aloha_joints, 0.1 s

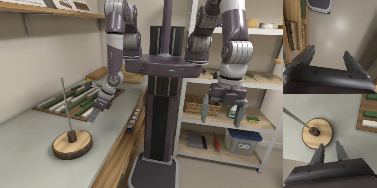R joints -4 37 39 98 -96 30 -8, 412 -279 120, 15 -49 -86, -96 -28 -1, 38. L joints 7 40 8 93 0 39 -7, 499 247 239, 0 0 -100, 0 100 0, 94. Torso joints 877. Base. Camera 1018 85 531, -90 -19 -39, -22 98 2
[0.131, 0.699, 0.142, 1.620, -0.001, 0.681, -0.130, 1.00, -0.061, 0.651, 0.689, 1.715, -1.669, 0.529, -0.140, 0.40, 0.877, 0.000, 0.000, 0.000]

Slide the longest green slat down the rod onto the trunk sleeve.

[0.130, 0.699, 0.142, 1.620, -0.001, 0.681, -0.130, 1.00, 0.027, 0.611, 0.665, 1.786, -1.587, 0.407, -0.170, 0.40, 0.877, 0.000, 0.000, 0.000]
